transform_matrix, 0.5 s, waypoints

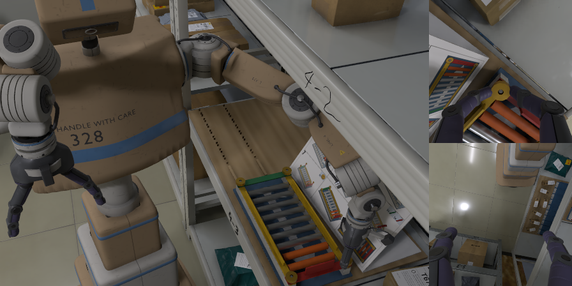R 368 -180 453, 0 0 -100, 0 100 0, 126, tips 0 -74 146, 0 74 147. L 491 446 67, 0 0 -100, 54 -84 0, 23, tips 0 21 146, 0 -19 146. Base. Camera 958 -198 1046, -68 37 -64, 48 88 0
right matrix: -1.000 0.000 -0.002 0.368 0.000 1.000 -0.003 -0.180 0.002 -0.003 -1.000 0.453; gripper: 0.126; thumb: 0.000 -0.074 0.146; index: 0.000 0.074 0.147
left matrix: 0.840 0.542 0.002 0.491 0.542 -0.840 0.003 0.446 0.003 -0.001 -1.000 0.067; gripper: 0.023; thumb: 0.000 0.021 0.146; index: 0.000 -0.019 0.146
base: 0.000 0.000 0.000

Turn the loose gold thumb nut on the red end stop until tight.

right matrix: -1.000 0.000 -0.002 0.368 0.000 1.000 -0.003 -0.179 0.002 -0.003 -1.000 0.453
left matrix: 0.971 0.240 0.000 0.490 0.240 -0.971 0.000 0.445 0.000 0.000 -1.000 0.068; gripper: 0.008; thumb: 0.000 0.009 0.142; index: 0.000 -0.003 0.140
